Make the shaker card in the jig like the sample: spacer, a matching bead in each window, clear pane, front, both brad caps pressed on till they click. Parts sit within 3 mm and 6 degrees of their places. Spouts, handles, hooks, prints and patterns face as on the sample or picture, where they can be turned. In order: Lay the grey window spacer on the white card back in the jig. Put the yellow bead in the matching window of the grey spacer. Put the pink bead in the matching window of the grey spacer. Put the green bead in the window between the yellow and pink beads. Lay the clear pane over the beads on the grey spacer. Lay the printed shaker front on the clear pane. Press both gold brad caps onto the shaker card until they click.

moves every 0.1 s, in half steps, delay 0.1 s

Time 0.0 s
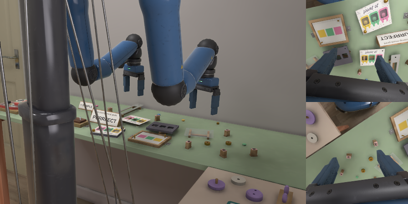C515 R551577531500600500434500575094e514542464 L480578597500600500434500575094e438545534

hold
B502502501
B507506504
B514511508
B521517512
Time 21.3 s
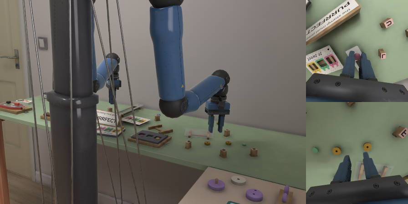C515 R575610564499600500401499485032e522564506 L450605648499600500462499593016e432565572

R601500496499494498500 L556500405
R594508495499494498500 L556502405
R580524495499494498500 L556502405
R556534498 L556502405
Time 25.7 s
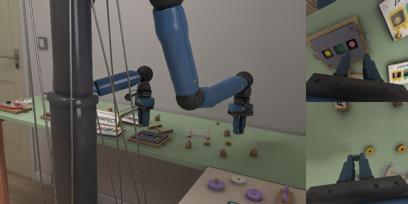C515 R595611565500600500402500479016e534560513 L494610584500600500447500585032e418565561

R392498509 L513494567500464500500
R392502509 L513496565500464500500
R392502509 L513496565501464502500
R392500509 L513496565502464501500
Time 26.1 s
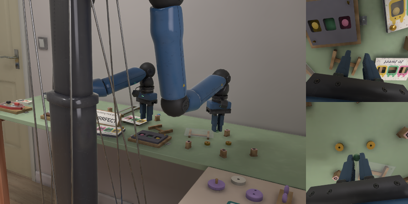C515 R571610567500600500402500479016e521564506 L496609598500600499426501567032e426565563

R392500509 L513496565502464499500
R392500509 L513496565500464500500
R392500509 L515496564500464500500
R392502509 L514496561502466499500
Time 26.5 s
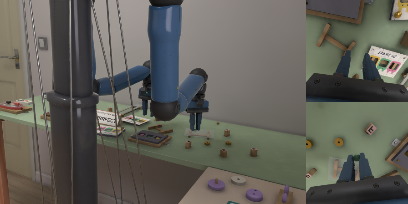C515 R548610568500600500402500479016e513565498 L499608613500600499410500544032e435565568

R392502509 L510496555502470499500
R392500509 L508496543502476499500
R392502509 L506496527500484500500
R392504509 L502498514500492500500
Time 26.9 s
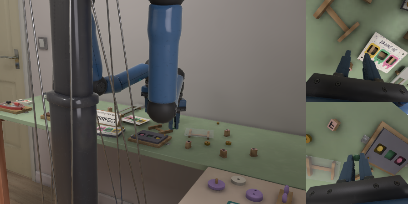C515 R524610570501600500402500479016e511565492 L502607625500600500403500522032e441564574

R398512509
R427532507
R460548505
R482542503
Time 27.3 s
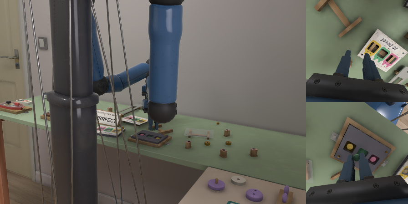C515 R504613571501600500402500479016e511565493 L502607627500600500402500519032e442564575

R492526502
R498512501
hold
hold
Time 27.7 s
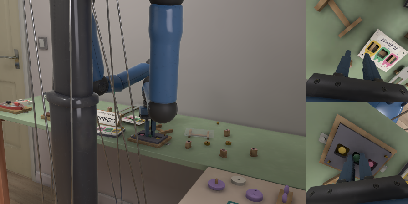C515 R501620572500600500402500479016e511565493 L502607626500600500402500519032e442564575

R500500500500500500516
hold
hold
hold
hold
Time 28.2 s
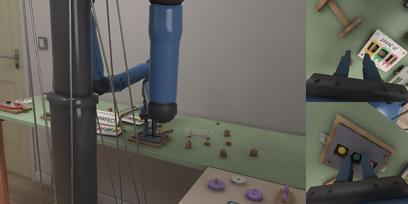C515 R501620572500600500402500479031e511565493 L502607626500600500402500519032e442564575

hold
R500496500
R504484501
R511470503 L501500498
R529458506503506510500 L512500490499500496500
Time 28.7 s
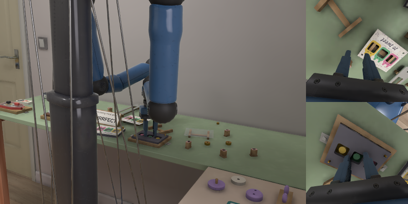C515 R502618572500600500402500479032e511565493 L502607626500600500402500519032e442564575

R549452511503512518500 L524502481499500488500
R571470515502514522500 L540504467496500480500
R587490518503514526500 L556504457495500474500
R593500519502514527500 L564504448493500469500
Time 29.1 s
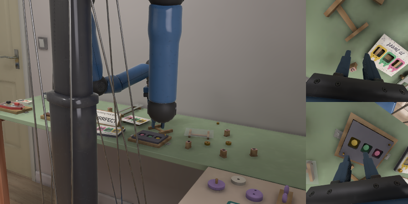C515 R512610574488599502402489485032e511565495 L507608622509600499402509519032e441564574

R595502520501514525500 L569504444492500467500
R595500520501514525500 L571504444494500464500
R593500519502514527500 L571504444494500464500
R593500519499514525500 L571502442492500465500
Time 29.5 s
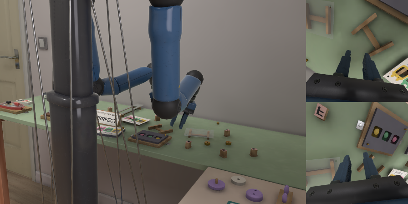C515 R533610579468595506405468496032e516565504 L522609611532595494407533518032e438565570

R594498521497514526500 L571502442492500465500
R595498520497514526500 L566502447494500466500
R595498518497514526500 L559502454495500470500
R589498518498512523500 L546500464495500476500
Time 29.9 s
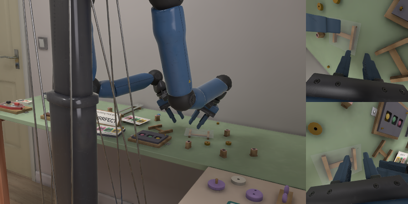C515 R553610583450586509414449506032e531560517 L537609598555583490419556516032e435565567

R580498516498510521500 L531500476497500484500
R560498512497508518500 L513500488498500492500
R538498508497504511500
R518500503499502504500
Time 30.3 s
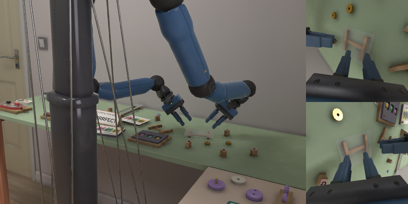C515 R571609587436576512425435513032e549550527 L545610593564576488426566514032e434565566

hold
hold
hold
R500510500 L501508498
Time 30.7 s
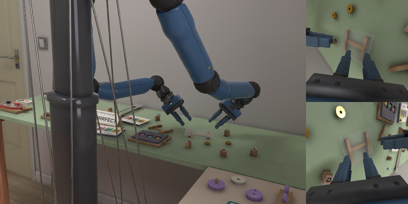C515 R573609587435575513427434514032e552547529 L544610593565575488426566514032e434565566

R500522500 L501520498
R501532498 L501532498
R501538498 L501538498
R499534498 L499534498
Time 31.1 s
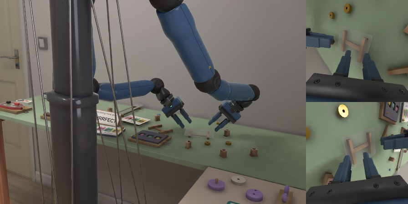C515 R573614587435575512427434514032e553546530 L545614592565575487426566514032e434565566

R499524498 L500524500
R496512501 L504512499
R492502502 L508502498
R492500502 L508500498
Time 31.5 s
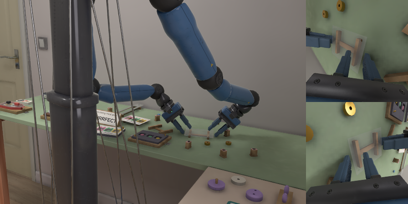C515 R573619587435575513427434514032e555544531 L545619592565575487426566514032e435565567

R494498502 L504498499
R496490501 L502492499
R498480499 L500482500
R495466497 L498466499
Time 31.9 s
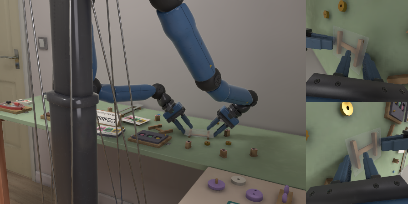C515 R572619587435575513426434514032e553546531 L546619592565575487426566514032e436565567

R487456498 L491454496
R461460488500504500500 L464458490500504500500
R433472476500508500500 L437472483500510500500
R414486469500512500500 L421486479499512498500
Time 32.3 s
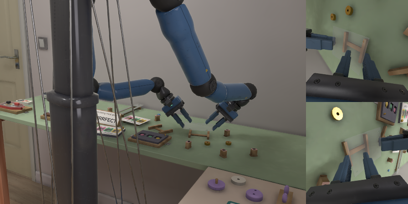C515 R568611586436575513426434515032e547552526 L543610591564576487426566515032e432565566

R409494468500514500500 L415494481499512498500
R409498468501512502500 L415500479500514500500
R411500468499512502500 L417500478500514500500
R412502469499514502500 L417500480500512500500
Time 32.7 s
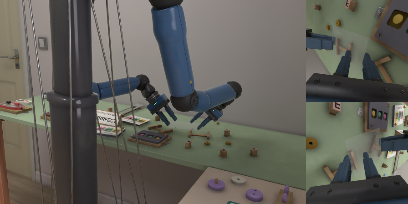C515 R549608579438576519428435522032e529562512 L525609586563575481428566522032e418564558

R412500469501514502500 L417502480500512500500
R412500469501512502500 L417502478501514502500
R412500469501512502500 L419500478501514502500
R419500472501510502500 L425500480500512500500
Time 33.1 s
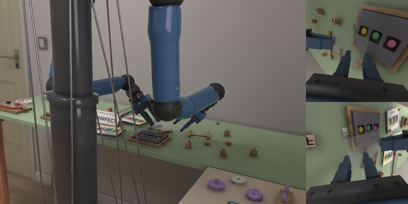C515 R530609572439575525431434529032e513565496 L506609582561575475431566529032e408561547

R430498475500510500500 L435500484500510500500
R449500482500508500500 L453500489500508500500
R468500489501504502500 L471500494
R486500496501502502500 L485502498
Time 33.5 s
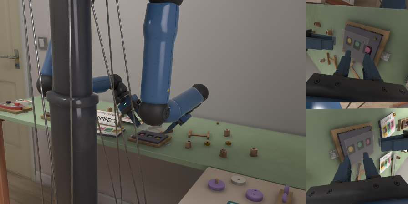C515 R514609567442576530433435535032e504564483 L492608578559575470434566535032e405557536

hold
R500500500 L501500502501502502500
hold
L500500500500500500500
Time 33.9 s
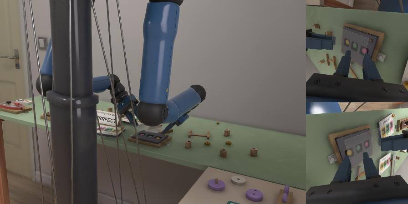C515 R512609566442575531434434535032e503564481 L490609578558575469433566535032e405557535

R502500501 L502500499
R514500504500498500500 L513500502500498500500
R528500511500496500500 L527500507500496500500
R547500518500492500500 L545500510500492500500
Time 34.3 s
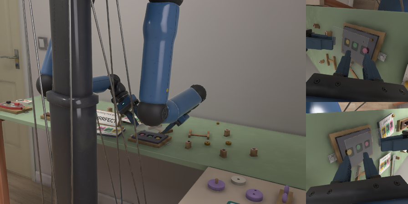C515 R514609566441575530433434535032e503564482 L491609578558575470433566535032e405557536

R567500524500490500500 L563500515500490500500
R581500528500488500500 L576500519500488500500
R588500531500486500500 L585498521500486500500
R591500532499486498500 L588498522500486500500
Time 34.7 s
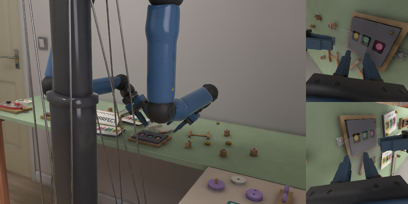C515 R527609571439575526431434530032e512565495 L504609581560575474431566530032e407561546

R591500532499486498500 L587498520499486498500
R592498531499486498500 L587498520499486498500
R593498533500486500500 L585498521500486500500
R591500534500488500500 L585500521500486500500
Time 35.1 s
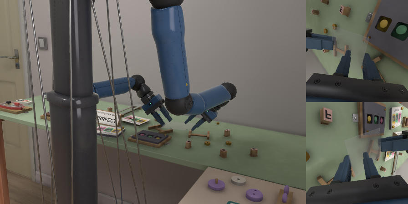C515 R547609578437575519428434522032e528562511 L524609586563575480428566522032e417564557

R588504531499488498500 L585502521500486500500
R577516528499490498500 L574514518500490500500
R562530521499494498500 L560530514502494499500
R534538509 L534538509
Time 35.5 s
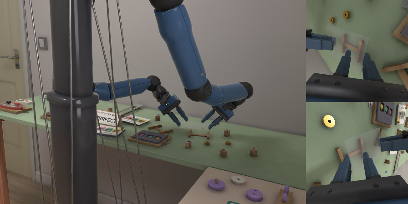C515 R566610586435575514427433515032e546552525 L542610590564575486426566515032e431565565

R509538502 L509538504
R499530498 L498528501
R498520499 L496518499
R500510500 L496508499
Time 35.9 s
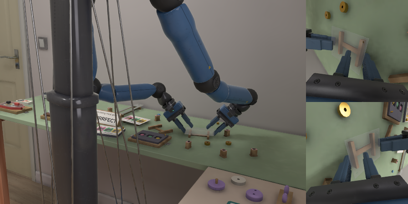C515 R571618587435575513427434515032e553547530 L547618592564575488426566515032e436565567

R504504501 L496504501
R508500500 L494500502
R508500498 L490500501
R508500498 L490498501
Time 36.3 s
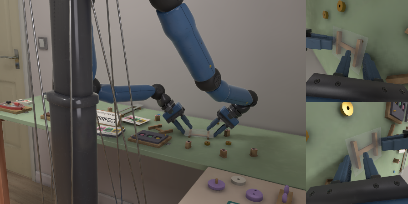C515 R572619587435575513426434515032e554546531 L546619592565575488426566515032e435565567

R508498498 L492496500
L492484502
L492470500
L484456494500502506500
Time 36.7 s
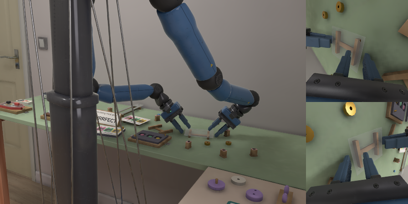C515 R573619586435575513426434515032e555545531 L544618592565575488426566515032e433565566

L471450488500504515500
L458464477502508522500
L447486470502512529500
L442500467501516531500
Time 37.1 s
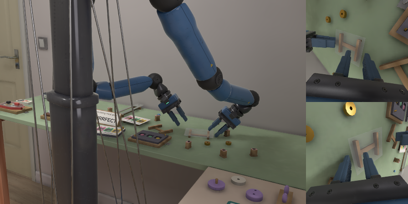C515 R573619586435575513426434515032e555545531 L538609589556581486421558518032e431565565

L440504467501516531500
L440504465499516532500
L440504465499516534500
L438504466499516534500
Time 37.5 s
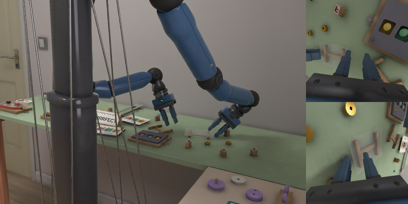C515 R573619586435575513426434515032e555545531 L525609582534592481412539528032e430565565

L438502466497516532500
L438500466495516533500
L440502465495516533500
L445506468496514530500
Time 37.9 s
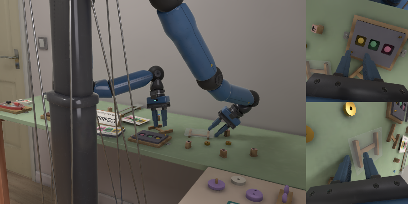C515 R573619586435575513426434515032e555545531 L511609575509597477409517538032e431565565

L450510473495514526500
L465516481495510518500
L483518490496504509500
L493514496499502504500
